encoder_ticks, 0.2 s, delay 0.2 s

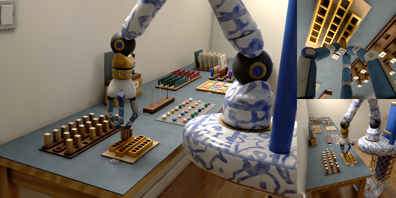R joints -30 23 -12 124 8 33 12, 415 124 74, 2 0 -100, 100 0 2, 10, tips 0 -24 147, 7 4 146, -7 4 146. Torso joints 519. Base. Camera -155 1070 482, 43 -86 -28, -89 -46 4
1707,2312,1913,3456,2135,2423,2190,10,0,-24,147,7,4,146,-7,4,146,519,0,0,2048

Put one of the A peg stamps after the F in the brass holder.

1714,2316,1917,3463,2144,2406,2183,0,0,-22,146,5,3,145,-6,3,145,519,0,0,2048
